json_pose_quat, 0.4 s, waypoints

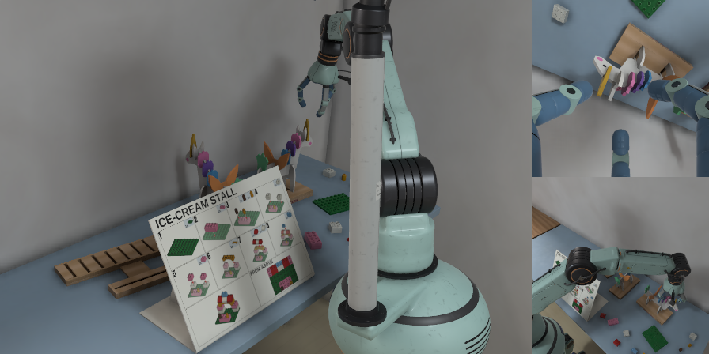R 516 -424 308, 18 -3 -98, 8 100 -2, 59, tips 0 -38 146, 32 19 147, -32 19 146. Base. Camera -544 1040 900, 59 -69 -42, -74 -67 6
{"arm": {"position": [0.516, -0.424, 0.308], "rotation": [0.090, 0.037, 0.995, -0.011], "gripper": 0.059, "thumb": [0.000, -0.038, 0.146], "index": [0.032, 0.019, 0.147], "middle": [-0.032, 0.019, 0.146]}, "base": [0.000, 0.000, 0.000]}

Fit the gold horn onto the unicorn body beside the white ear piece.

{"done": true}
